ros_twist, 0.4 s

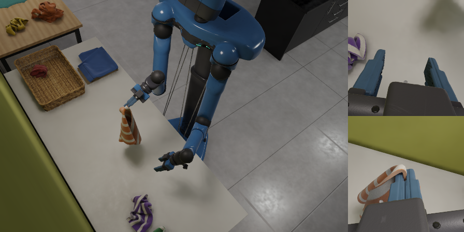R 537 -28 1285, 87 -15 -47, 7 -91 42, 4. L 558 247 1004, 35 -53 -78, -91 -39 -14, 61. Base. Camera 1088 695 2554, -45 -33 -83, -68 73 8

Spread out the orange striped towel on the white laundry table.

right_twist: {linear: {x: -0.001, y: 0.000, z: 0.000}, angular: {x: 1.33, y: -0.23, z: -0.73}}
right_gripper: {position: 0.006}
left_twist: {linear: {x: -0.026, y: -0.044, z: -0.003}, angular: {x: -0.44, y: -0.09, z: -0.06}}
left_gripper: {position: 0.058}
cmd_vel: {linear: {x: 0.000, y: 0.000}, angular: {z: 0.000}}
